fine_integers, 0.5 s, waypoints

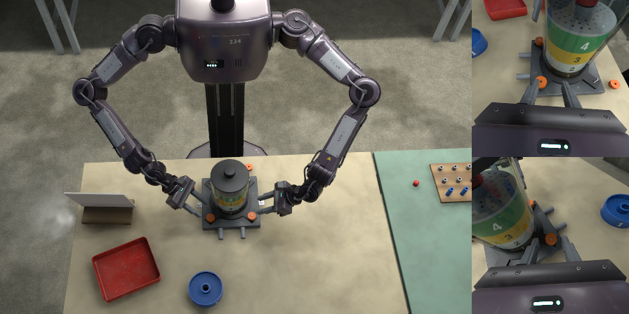R 463 -100 94, 33 69 -64, 90 -44 -1, 44. L 459 110 91, -10 -76 -64, -99 13 0, 44. Base. Camera 1251 -11 1643, -54 2 -84, 4 100 0
46313,-10041,9416,-21186,-13231,-9840,4402,45863,10960,9071,15755,-17889,7367,4398,0,0,0

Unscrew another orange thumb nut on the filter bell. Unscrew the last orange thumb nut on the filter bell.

46297,-10086,9399,-21193,-13230,-9837,4401,48505,10966,9445,14775,-18556,6864,4398,-8,10,-1
